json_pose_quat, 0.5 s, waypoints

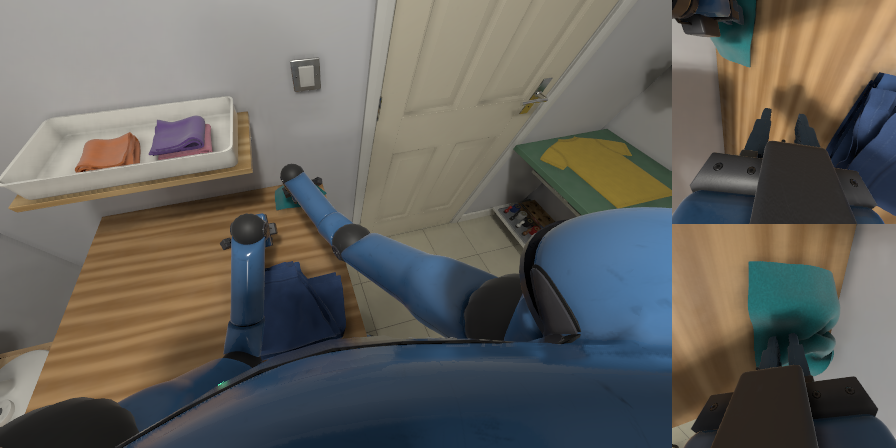R 728 -17 792, 39 0 -92, 91 18 39, 16. L 527 108 876, 50 0 -87, -87 0 -50, 36. Base. Camera 98 -18 1514, 53 -14 -84, -26 -97 0
{"right": {"position": [0.728, -0.017, 0.792], "rotation": [0.155, 0.629, 0.751, 0.128], "gripper": 0.016}, "left": {"position": [0.527, 0.108, 0.876], "rotation": [0.181, -0.685, 0.682, -0.183], "gripper": 0.036}, "base": [0.000, 0.000, 0.000]}

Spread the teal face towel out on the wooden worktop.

{"right": {"position": [0.729, -0.015, 0.784], "gripper": 0.014}, "left": {"position": [0.527, 0.108, 0.874], "rotation": [0.184, -0.687, 0.677, -0.187]}}
